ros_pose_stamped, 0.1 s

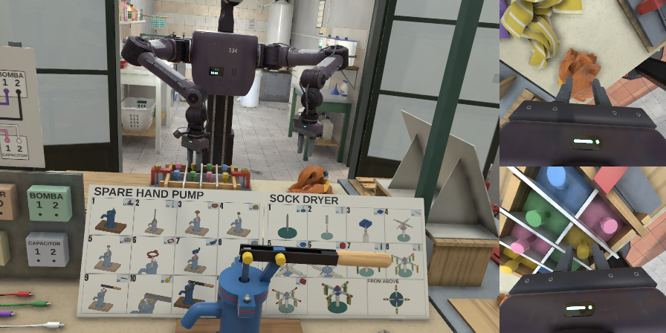R 430 -108 95, 0 0 -100, -71 -70 0, 36. L 485 323 195, 0 0 -100, -77 -64 0, 38. Base. Camera 1979 -73 664, -93 11 -34, 9 99 8
right_pose: {position: {x: 0.4297, y: -0.1078, z: 0.0949}, orientation: {x: 0.923, y: -0.384, z: 0.000, w: 0.002}}
right_gripper: {position: 0.0355}
left_pose: {position: {x: 0.4850, y: 0.3234, z: 0.1946}, orientation: {x: 0.904, y: -0.427, z: 0.001, w: 0.000}}
left_gripper: {position: 0.0380}
base: {forward: 0.0000, left: 0.0000, turn_left: 0.000}

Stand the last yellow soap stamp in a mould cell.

right_pose: {position: {x: 0.4297, y: -0.1087, z: 0.1103}, orientation: {x: 0.923, y: -0.384, z: 0.000, w: 0.002}}
left_pose: {position: {x: 0.4850, y: 0.3234, z: 0.1947}, orientation: {x: 0.904, y: -0.427, z: 0.000, w: 0.000}}
base: {forward: 0.0001, left: -0.0001, turn_left: 0.000}
